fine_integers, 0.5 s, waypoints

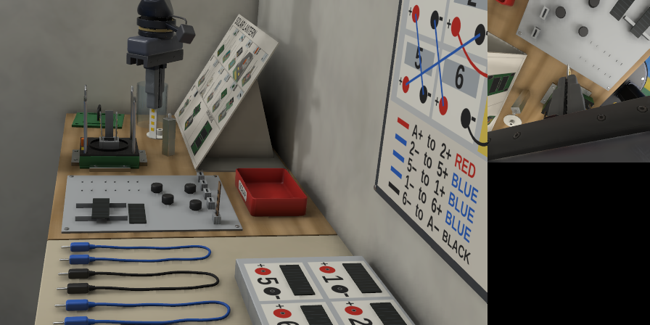R 520 -106 958, 0 0 -100, -64 -77 0, 2. Base. Camera 425 -1413 1283, 19 93 -31, 98 -18 7
51999,-10551,95762,29511,-10677,81,184,0,0,0

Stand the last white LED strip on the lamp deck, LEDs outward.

45080,-201,95511,31343,-1081,7,0,1,0,-1
